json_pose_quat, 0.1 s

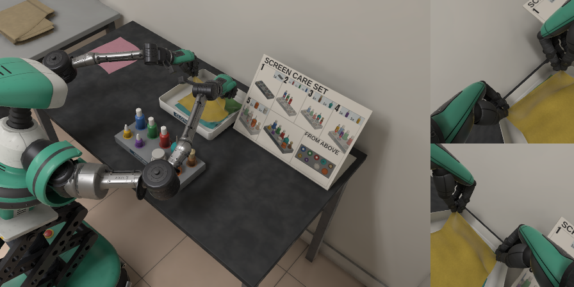R 744 -330 108, 32 8 -94, 93 15 33, 0, tips 14 41 126, 21 49 125, 3 49 126, -12 47 122, -28 49 109. L 769 -165 106, 31 -12 -94, -91 25 -33, 0, tips 15 -43 125, 23 -52 126, 4 -50 126, -13 -46 122, -28 -49 109. Base. Camera -169 -1016 1124, 52 41 -75, 63 -78 1
{"right": {"position": [0.744, -0.330, 0.108], "rotation": [0.099, 0.639, 0.751, 0.136], "gripper": 0.000, "thumb": [0.014, 0.041, 0.126], "index": [0.021, 0.049, 0.125], "middle": [0.003, 0.049, 0.126], "ring": [-0.012, 0.047, 0.122], "little": [-0.028, 0.049, 0.109]}, "left": {"position": [0.769, -0.165, 0.106], "rotation": [0.091, -0.596, 0.785, -0.143], "gripper": 0.000, "thumb": [0.015, -0.043, 0.125], "index": [0.023, -0.052, 0.126], "middle": [0.004, -0.050, 0.126], "ring": [-0.013, -0.046, 0.122], "little": [-0.028, -0.049, 0.109]}, "base": [0.000, 0.000, 0.000]}

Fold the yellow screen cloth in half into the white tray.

{"right": {"position": [0.738, -0.330, 0.102], "rotation": [0.093, 0.640, 0.752, 0.128], "thumb": [0.016, 0.056, 0.120], "index": [0.020, 0.041, 0.123], "middle": [0.004, 0.045, 0.124]}, "left": {"position": [0.764, -0.164, 0.102], "rotation": [0.082, -0.597, 0.786, -0.134], "thumb": [0.016, -0.055, 0.120], "index": [0.020, -0.041, 0.122], "middle": [0.005, -0.045, 0.124]}}
